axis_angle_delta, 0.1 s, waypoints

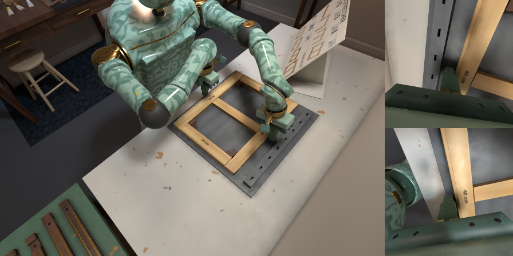R 391 3 31, 0 0 -100, 100 0 0, 0. L 722 4 30, 21 0 -98, -98 0 -21, 0. Base. Camera 835 -448 688, -44 36 -82, 70 71 -7

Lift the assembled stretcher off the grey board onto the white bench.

right position: 0.3 -0.1 -0.6; rotation: 0.26 -0.96 0.13 0.1; gripper: 0.1
left position: -0.4 0.0 -0.6; rotation: -0.38 0.58 -0.72 0.9; gripper: 0.0
base: 0.0 0.0 0.0
